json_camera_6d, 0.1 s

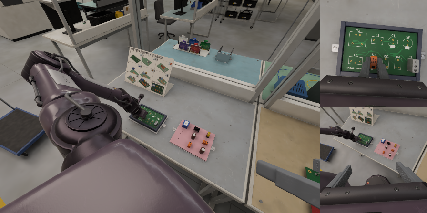R 210 95 195, -22 1 97, 97 7 22, 110. L -115 65 866, 20 35 92, 86 38 -34, 15. Base. Camera 742, 0 -66 -75
{"right": {"position": [0.210, 0.095, 0.195], "rotation": [0.070, -0.997, 0.025, 0.972, 0.074, 0.223], "gripper": 0.110}, "left": {"position": [-0.115, 0.065, 0.866], "rotation": [0.465, -0.857, 0.220, 0.861, 0.381, -0.336], "gripper": 0.015}, "base": [0.000, 0.000, 0.000]}

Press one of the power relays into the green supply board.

{"right": {"position": [0.210, 0.096, 0.195], "rotation": [0.070, -0.997, 0.023, 0.972, 0.073, 0.223], "gripper": 0.110}, "left": {"position": [-0.116, 0.066, 0.866], "rotation": [0.465, -0.857, 0.221, 0.861, 0.381, -0.337], "gripper": 0.000}, "base": [0.000, 0.000, 0.000]}
